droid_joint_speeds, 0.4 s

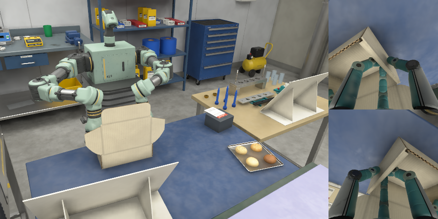R joints 88 44 -85 88 -134 105 108, 599 -282 61, 21 -2 -98, 11 99 0, 11, tips 0 -17 146, 9 8 144, -8 8 144. L joints 93 -3 -93 57 -126 98 114, 625 -64 62, 21 -2 -98, 12 99 1, 11, tips 0 18 146, 9 -6 144, -9 -6 143. Torso joints 295. Base. Camera 1528 -531 764, -75 47 -47, 51 86 4

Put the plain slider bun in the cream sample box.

[0.10, -0.01, -0.01, 0.00, 0.02, 0.09, -0.04, 0.61, 0.000, -0.057, 0.000, 0.058, 0.029, 0.005, -0.059, 0.031, 0.005, 0.14, 0.01, 0.01, -0.01, 0.08, 0.11, -0.14, 0.60, 0.000, 0.050, 0.002, 0.057, -0.031, 0.005, -0.054, -0.031, 0.007, 0.000, 0.000, 0.000, 0.000]
